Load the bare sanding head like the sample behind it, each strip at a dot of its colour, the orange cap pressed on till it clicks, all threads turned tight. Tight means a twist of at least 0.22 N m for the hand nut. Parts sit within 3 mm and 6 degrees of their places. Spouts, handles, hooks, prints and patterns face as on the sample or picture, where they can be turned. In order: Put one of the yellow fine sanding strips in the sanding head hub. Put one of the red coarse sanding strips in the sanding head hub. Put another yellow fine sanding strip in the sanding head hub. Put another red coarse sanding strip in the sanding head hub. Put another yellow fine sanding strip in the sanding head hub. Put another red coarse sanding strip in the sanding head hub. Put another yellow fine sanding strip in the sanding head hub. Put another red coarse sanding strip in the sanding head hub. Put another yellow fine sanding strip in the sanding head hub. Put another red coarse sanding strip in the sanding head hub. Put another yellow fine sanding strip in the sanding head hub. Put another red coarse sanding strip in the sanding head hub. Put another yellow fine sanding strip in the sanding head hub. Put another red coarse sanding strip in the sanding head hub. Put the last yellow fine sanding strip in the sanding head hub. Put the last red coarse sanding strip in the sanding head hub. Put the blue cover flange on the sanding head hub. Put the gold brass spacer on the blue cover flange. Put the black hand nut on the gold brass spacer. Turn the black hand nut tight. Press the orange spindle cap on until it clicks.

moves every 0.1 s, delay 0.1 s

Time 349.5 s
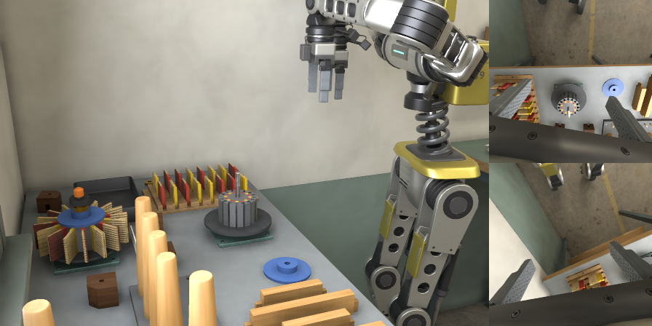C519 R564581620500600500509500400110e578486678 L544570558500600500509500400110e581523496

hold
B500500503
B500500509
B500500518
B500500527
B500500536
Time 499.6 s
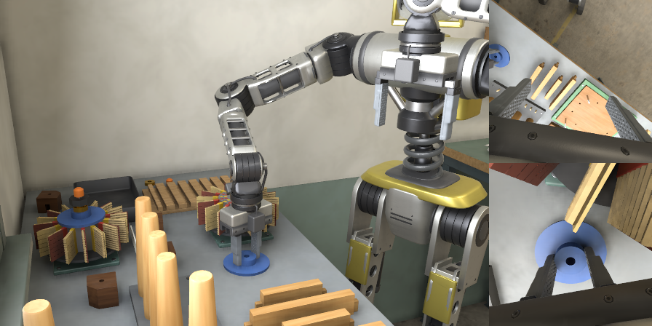C519 R502652504500600499578501562042e494576574 L571565461500600500569500428110e638522436

R501488498500500500490
R501475496
R500460496
R500449497
R500445499
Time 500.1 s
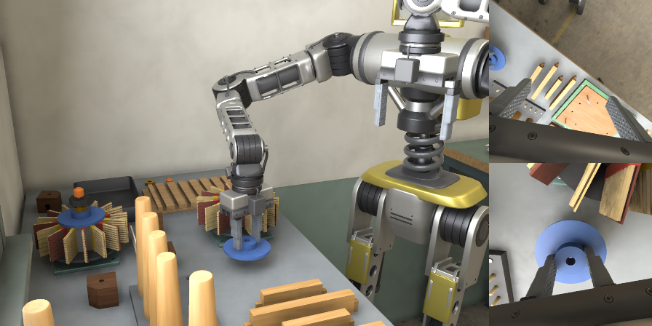C519 R502638503500600499578501562042e492572574 L571565461500600500569500428110e638522436

R500446502
R499451510
R497458520
R495467535
R494474547e498483546
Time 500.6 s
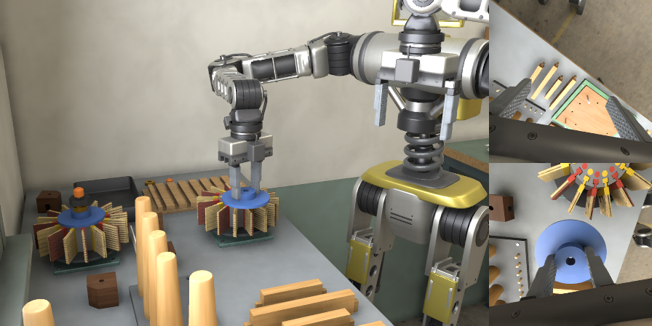C519 R501612509500600499578501563042e488561579 L571565461500600500569500428110e638522436

R493482553
R492491555
R493500552
R494506545
R496510530
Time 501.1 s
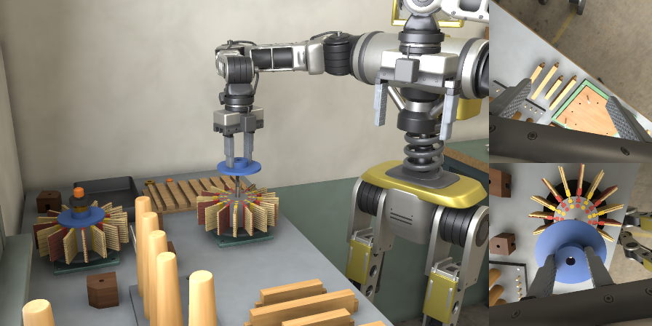C519 R497606538500600499578501562042e491554608 L571565461500600500569500428110e638522436

R498512515
R499508505
hold
hold
hold
R500502500
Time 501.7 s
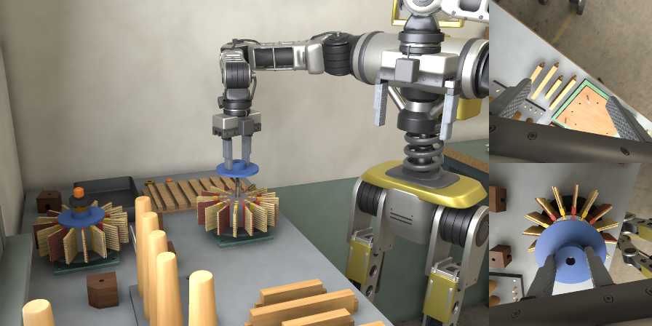C519 R496610544500600499578501563042e494554617 L571565461500600500569500428110e638522436

R500504500
R500505500
R500506500
R500504500
hold
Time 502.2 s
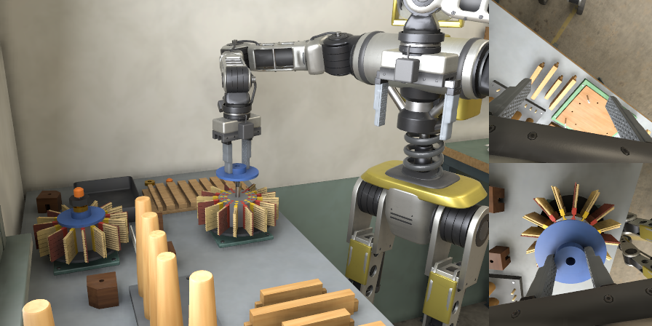C519 R496613544500600499578501563042e494555617 L571565461500600500569500428110e638522436

hold
R500506500
R500513500
R500520500
R500524500
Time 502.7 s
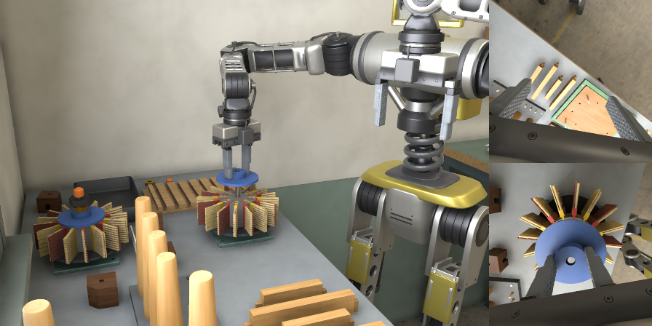C519 R496617544500600499578501563042e494556617 L571565461500600500569500428110e638522436

R500523500
R500519500
R500512500
R500506500
R500503500
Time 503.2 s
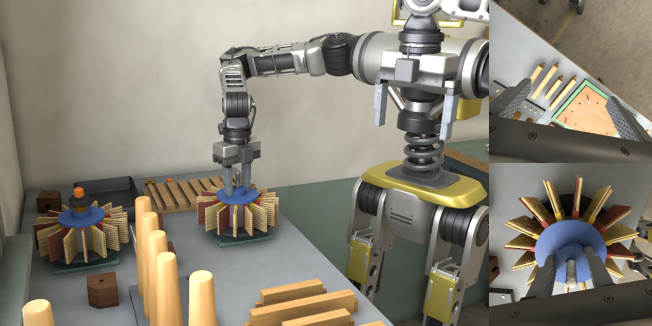C519 R496627544500600499578501563042e494559616 L571565461500600500569500428110e638522436

hold
hold
R500500500500500500516
hold
hold
hold
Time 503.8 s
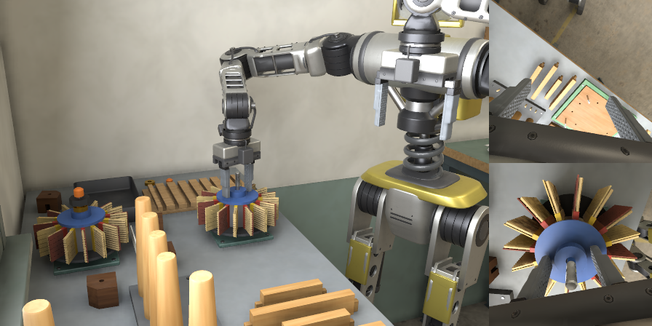C519 R496628544500600499578501563058e494559616 L571565461500600500569500428110e638522436

R500495500
R500486500
R496482505500498500500
R488486514500496500500
R478490526500493501500
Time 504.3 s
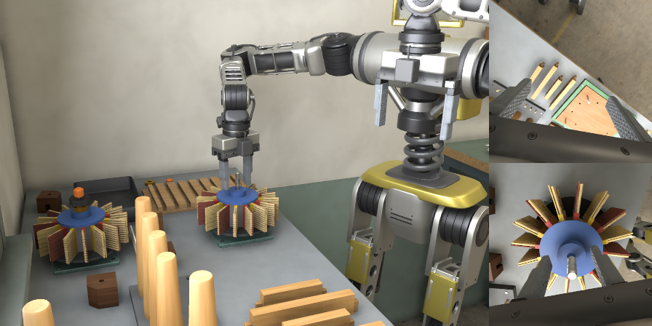C519 R494622546500600499577501564058e495558617 L571565461500600500569500428110e638522436

R468492538500490502500
R462494545501488501500
R459495547501487501500
R459495547501487502497
R459496547501487502500
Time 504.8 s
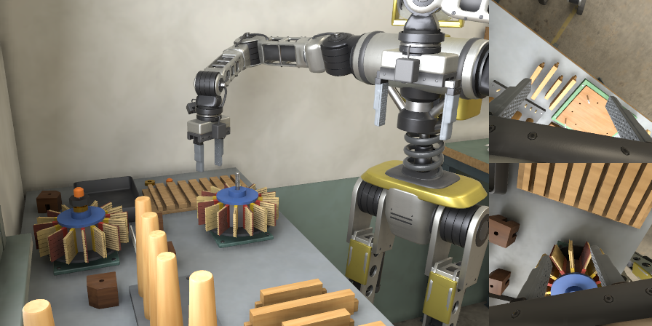C519 R475618568498600499562502579058e504551632 L571565461500600500569500428110e638522436

R459496547501486502500
R459497547501486502500
R459497547501486502497
R459497547501486502500
R459497547501487502500
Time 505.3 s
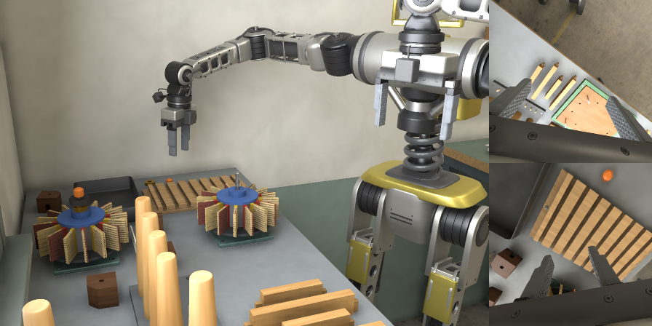C519 R452616594495600500540502592052e509547639 L571565461500600500569500428110e638522436

R459497547502487502500
R460498546502486502496
R460498545502487503500
R466498538502489502500
R475499527501492501500
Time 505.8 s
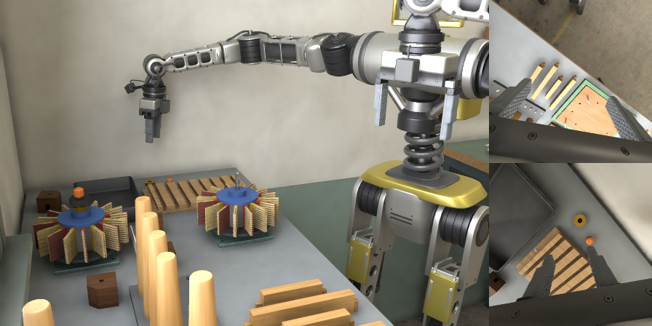C519 R429615620491600500517501599048e505550634 L571565461500600500569500428110e638522436

R485500515501495501500e490502487
R494500505
hold
hold
hold
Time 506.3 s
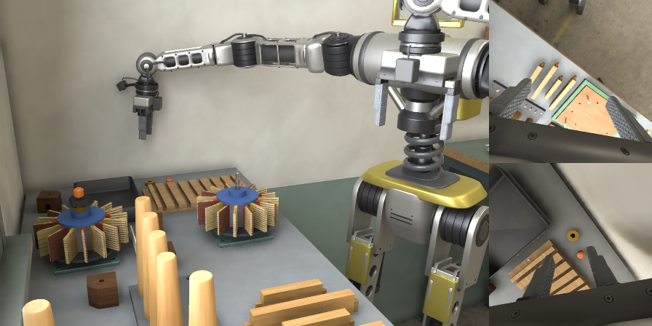C519 R424614625491600501511500599048e501551629 L571565461500600500569500428110e638522436

hold
hold
hold
R500501500
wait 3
R500501500 L500502500
R500507500e501506501 L500507500e500506500
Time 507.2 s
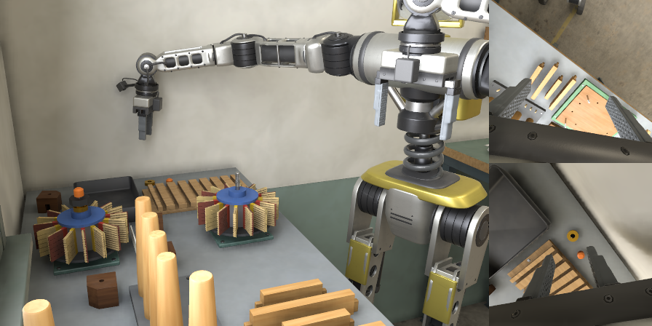C519 R424615625490600501511500599048e501551629 L571565461500600500569500428110e638522436

R501514500e501514501 L500514500e500514500
R500520500e501519501 L500520500e500520500
R500525500e500522500 L500525500e500523499
R500524499e500522500 L500524500e500522499
R500521500e500519500 L500520500e500520500
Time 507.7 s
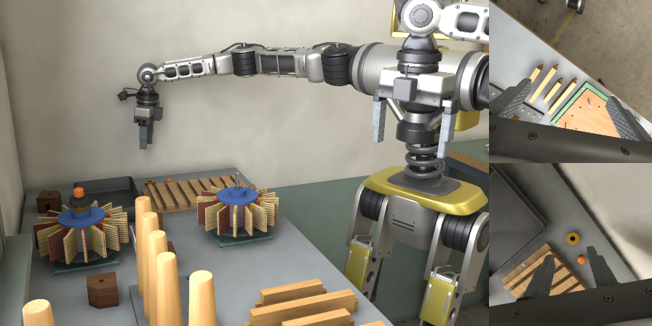C519 R424624625490600501511500599048e501559629 L571574461500600500569500428110e638530435

R500520500e500520500 L500520500e500520500
R500520500e500520500 L500520500e500520500
R500519500e500519500 L500519500e500519500
R499517500e500519501 L500518500e500519500
R500520500e500520501 L500519500e500520500
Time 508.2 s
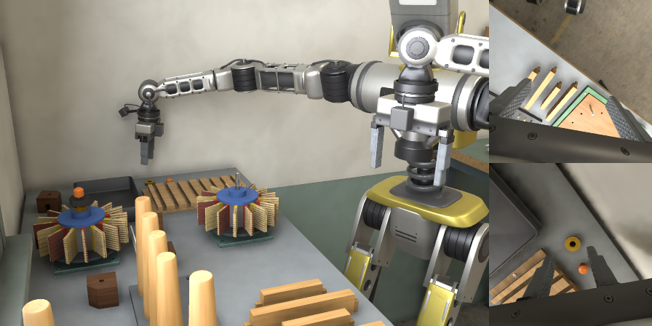C519 R424635625490600501511500599048e501570629 L571586461500600500569500428110e638541435

R500521500e500521501 L500520500e500520500
R500517500e501520501 L500517500e500519501
R500511500e501516501 L500511500e500515501
hold
R500500500
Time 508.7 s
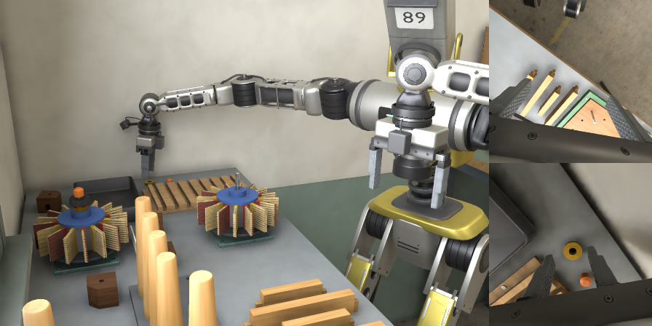C519 R424645625490600501511500599048e501581629 L571595461500600500569500428110e638551436

hold
hold
hold
R501512501
R502522502
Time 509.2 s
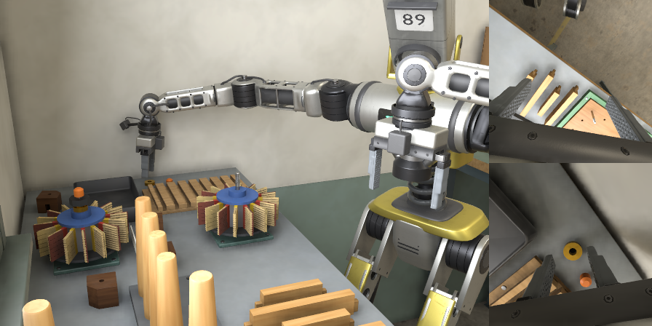C519 R424645625490600501511500599048e501581629 L571595461500600500569500428110e637551436

R502520502
R501512501
R500506500
R500503500500499500460
R500501500500499500460
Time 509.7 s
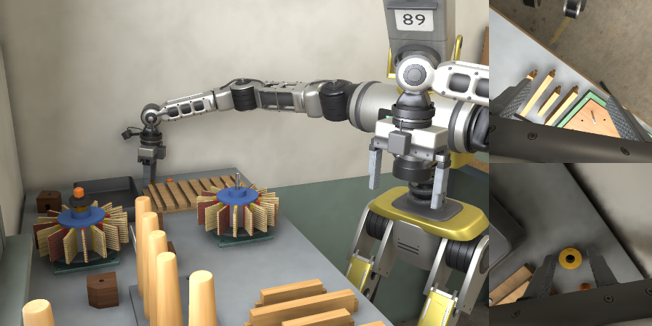C519 R425653626490600501511500599048e501583628 L571595461500600500569500428110e637551436

R500500500500500500460
R500500500500501500490
R500498500500500500490
R501490499500500500490
R503480496
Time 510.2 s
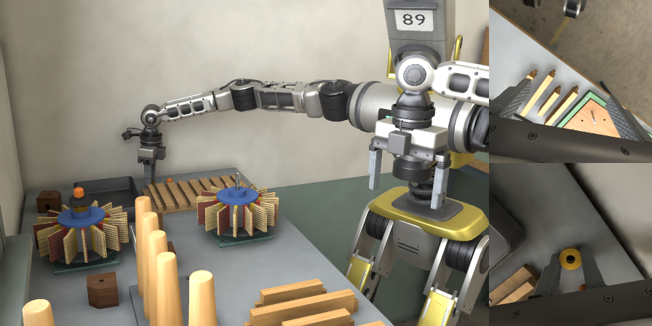C519 R425653626491600501510500599029e501583628 L571595461500600500569500428110e637551436

R512474487
R521470475
R528470467
R532472462
R535474459
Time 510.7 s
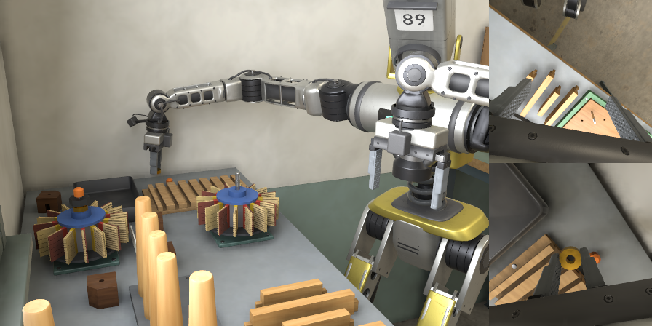C519 R433639616490599501511500599029e508578637 L571595461500600500569500428110e637551436

R536475458
R536477457
R536478456
R536479456
R537480456
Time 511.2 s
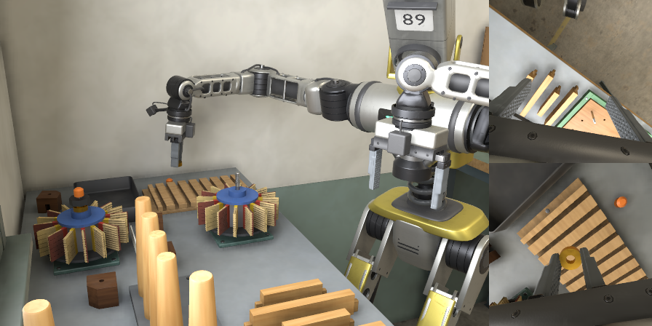C519 R453625593490599501511500599029e512576641 L571595461500600500569500428110e637551436

R537481456
R537482455
R537483455
R538484455
R538485455e477500470 Le500500500
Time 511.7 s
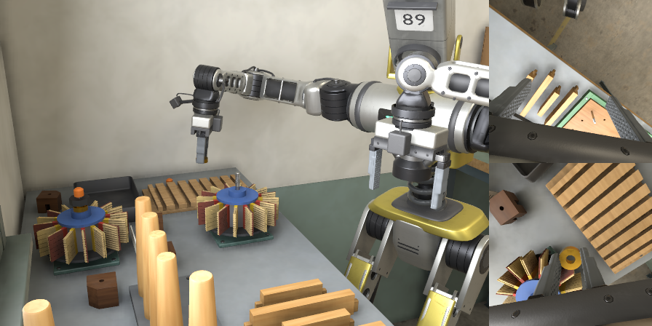C519 R474615570490599501511500599029e505577634 L571595461500600500569500428110e637551436

R537487456
R534491460
R529497465
R519504477
R510508489
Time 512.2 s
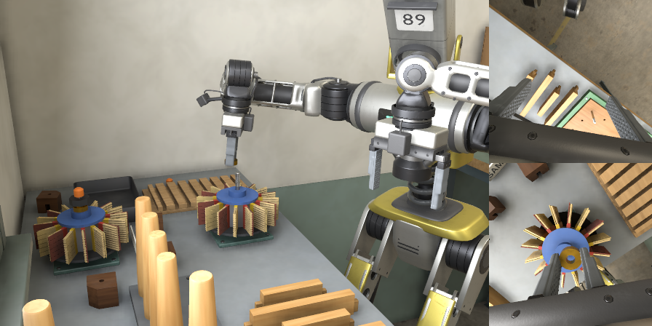C519 R493609547490599501511500599029e493577615 L571595461500600500569500428110e637551436

R504507496499499500500
hold
R500500500500500500500
hold
R499500500
R499502501
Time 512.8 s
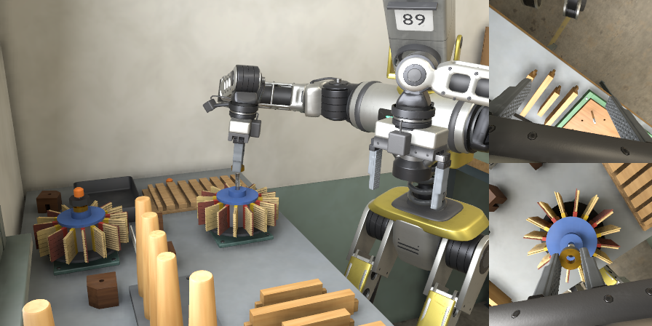C519 R496611544490600500510500599029e492578612 L571595461500600500569500428110e637551436

R499504502
R499505501
R500506500
hold
hold
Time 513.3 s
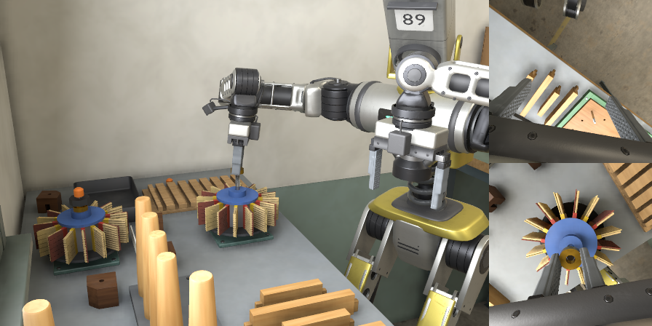C519 R496613544490600500510500600029e492579613 L571595461500600500569500428110e637551436

hold
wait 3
R499498501
R499497501
L500500500
hold
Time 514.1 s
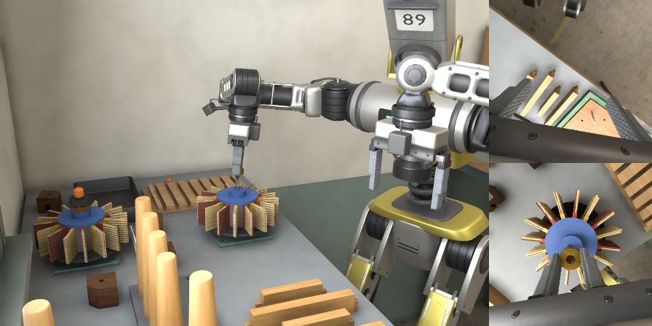C519 R496613544490600500510501600029e492579613 L571595461500600500569500428110e638551436

hold
R499498501
R499496501
hold
hold
hold
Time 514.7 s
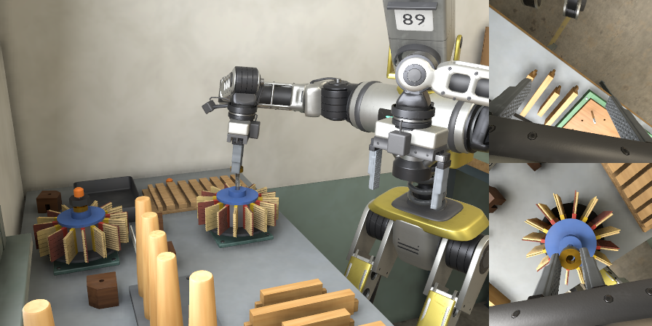C519 R495612545490600501510500599029e492578613 L571595461500600500569500428110e637552436

hold
R500501500
R500502500
R500503500
hold
R500503500
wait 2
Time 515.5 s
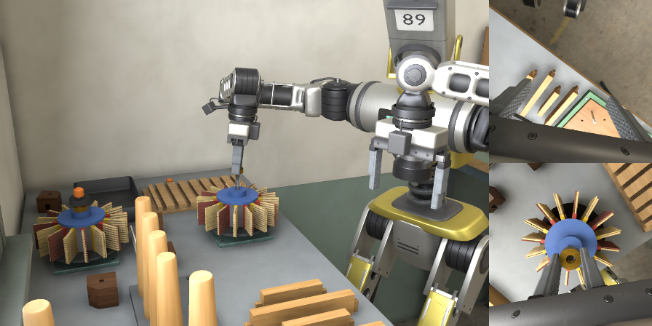C519 R495613545490599500510501599029e492578613 L571595461500600500569500428110e638551436

R500502500
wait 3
R501503500
R501502499
R500502499
R499502499
hold
R498503500
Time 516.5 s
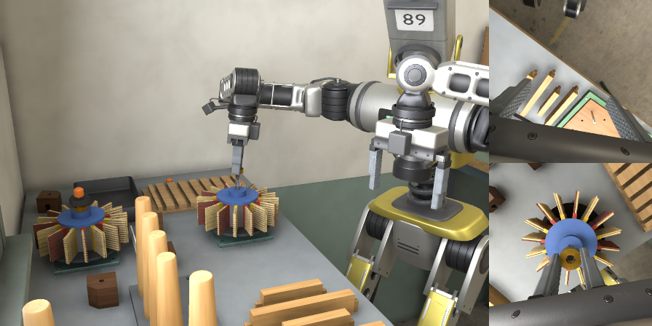C519 R495613544490600501510500599029e492579613 L571595461500600500569500428110e638552436

R498502501
R499502502
R500502503
hold
R501503501
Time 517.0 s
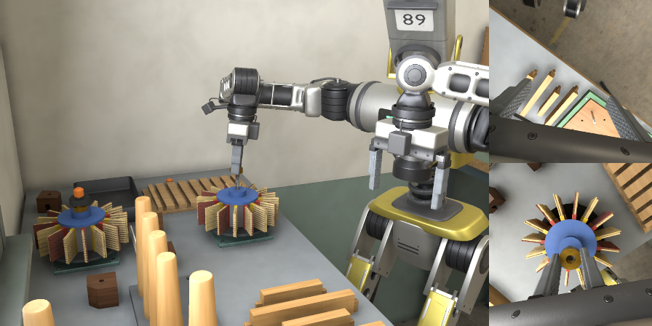C519 R495613545490600500510501599029e493579614 L571595461500600500569500428110e638552436

R502503501
R503503500
R503503499501500499500
R503503498
hold
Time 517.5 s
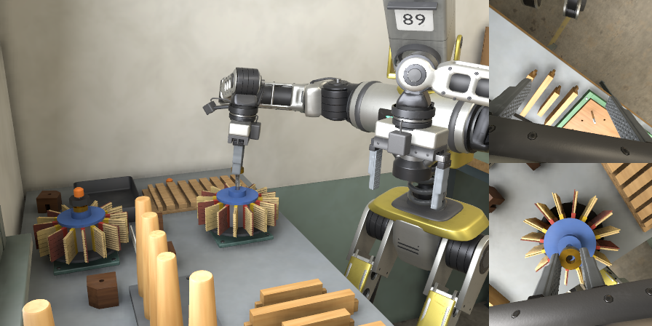C519 R496613545490600501510500599029e492579613 L571595461500600500569500428110e637552436

R500503498
R499502497
hold
R500501501
hold
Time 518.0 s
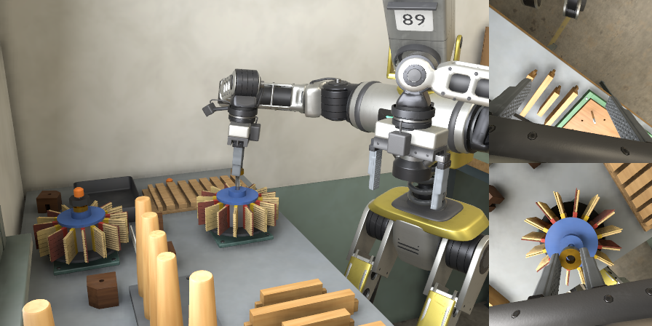C519 R496614544491600501510500599029e492579612 L571595461500600500569500428110e638552436

R500502500
R500502500
R500502500
R500502500
R499503500
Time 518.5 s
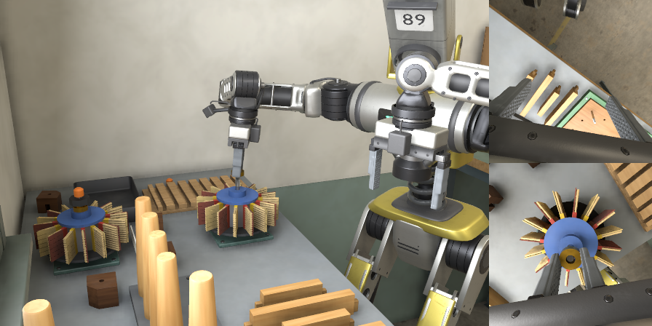C519 R496615544491600501510500599029e492579613 L571595461500600500569500428110e638551436

R499503500
R500502500
R500502500
R500502500
R500502501
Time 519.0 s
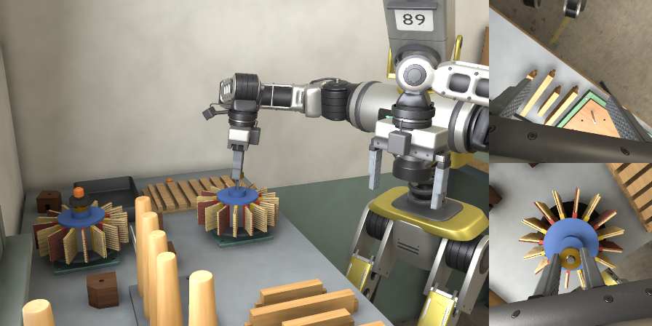C519 R495616544491600501510500599029e492579613 L571595461500600500569500428110e638552436

R500502501
R500503500
R499503500
R499502500
R499502500
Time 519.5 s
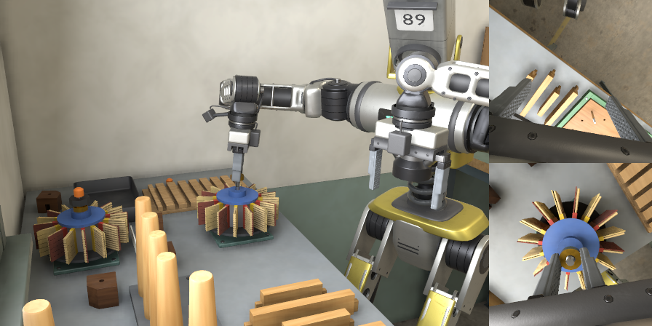C519 R496617544491600501510500599029e493580614 L571595461500600500569500428110e638552436

R500503500
hold
R500501500
R499502500
hold
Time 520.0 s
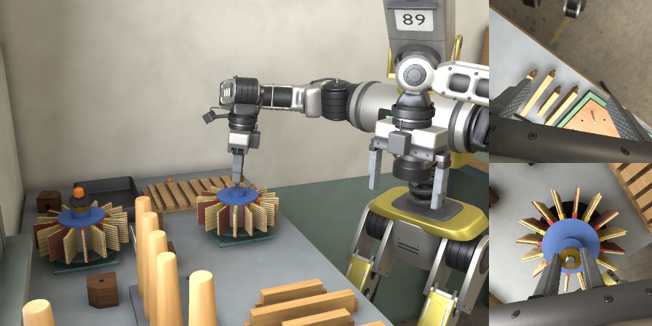C519 R495618544491600501510500599029e493580614 L571595461500600500569500428110e638552436

R499502500
R499503500
hold
R500502500500500500500
hold
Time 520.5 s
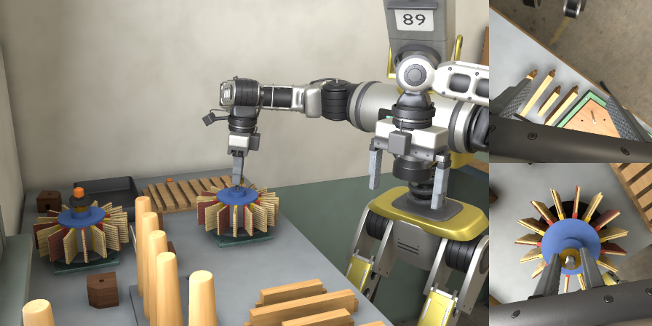C519 R495620544491600501510500599029e493581614 L571595461500600500569500428110e638552436

R500501500
R500501500
R500502500
R500503500
R500503500
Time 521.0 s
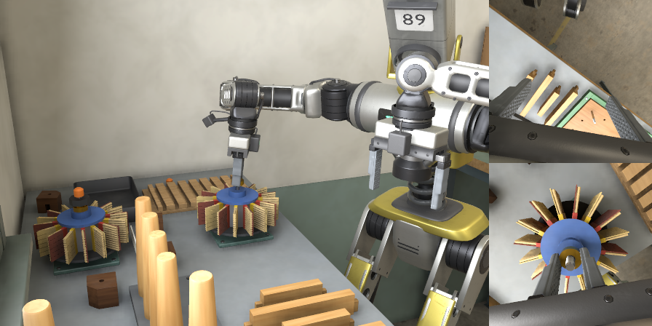C519 R496621544491600501510500599029e493581614 L571595461500600500569500428110e638552436

R500502500
R499502500
R499502500
R499502500
R499502500500500500500
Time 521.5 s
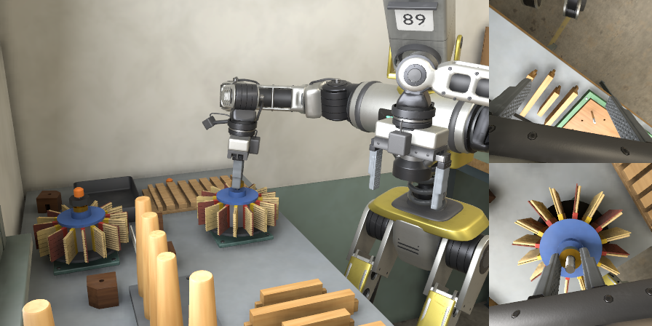C519 R496622544491600501510500599029e493581614 L571595461500600500569500428110e638552436

R499503500
hold
R500502501500500500500
hold
R500501500500500499500
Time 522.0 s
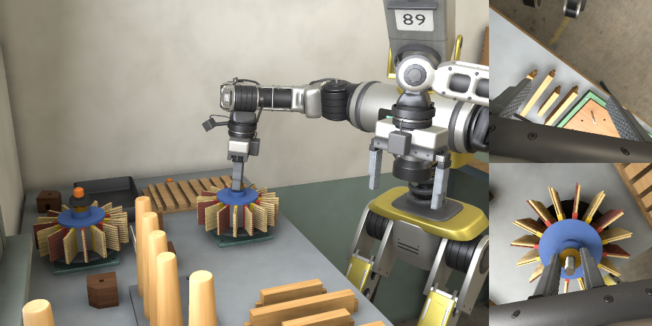C519 R496623544491600501510500599029e493581615 L571595461500600500569500428110e638552436

R500502500
R500502500
R500502500
R500502500
R500503500
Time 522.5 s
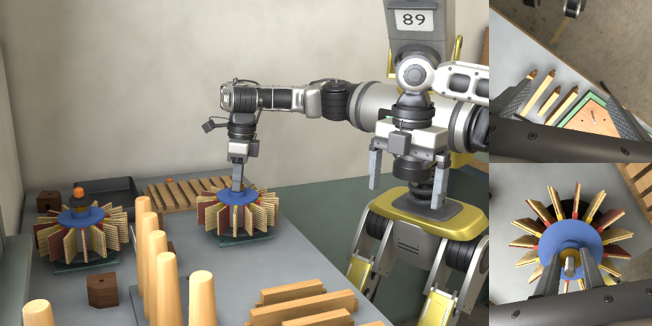C519 R496624544492600501510500599029e493582615 L571595461500600500569500428110e638552436

R500503500
hold
R500504500
R500503500
hold
R499503500500500500500
R499502500
R500500500
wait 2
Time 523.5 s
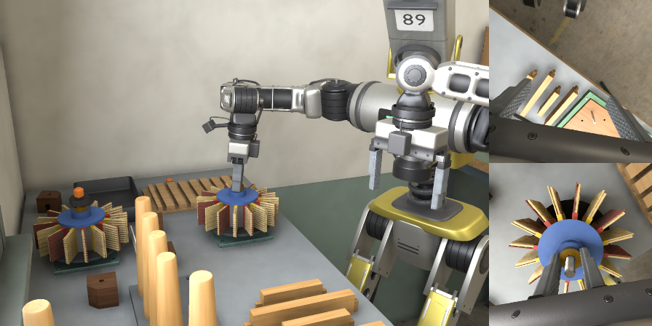C519 R496624544491600501510500599029e493582615 L571595461500600500569500428110e638552436

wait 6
R500501500
hold
hold
R500502500500500500517
hold
hold
hold
R500495500
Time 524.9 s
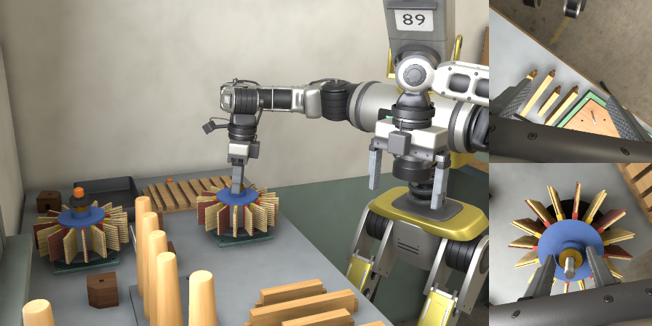C519 R496625544491600501510500599046e493582615 L571595461500600500569500428110e638552436

R500486500
R500475500
R499467500
R500468500
R500475500
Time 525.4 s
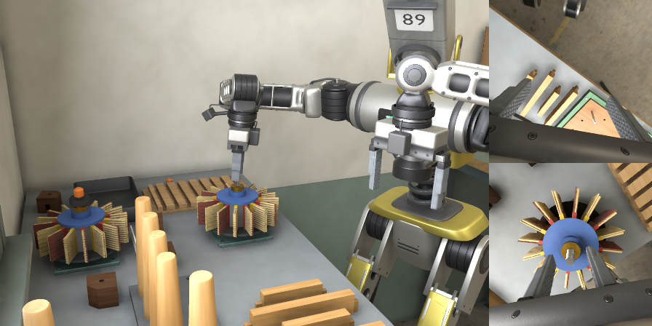C519 R495614544491600501510500599046e492579613 L571595461500600500569500428110e638552436

R500484500
hold
hold
hold
hold
R500500500 B501500501
